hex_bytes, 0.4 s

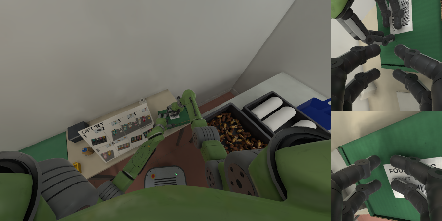R 37 785 463, -46 89 2, 89 46 -3, 11, tips 18 -15 146, 18 12 145, -18 13 146, -18 -15 146. L -8 724 384, 18 61 77, 10 77 -63, 16, tips 19 16 147, 18 -16 146, -18 -16 147, -18 16 147. Base. Head -5 58. Camera 1657, 0 85 53, 100 0 0

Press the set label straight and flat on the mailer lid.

7FD79272F800800800DF280080080080081F80180081C8068008008008007FF806800800800DFA800800800800800800800800800800800800800800800800800
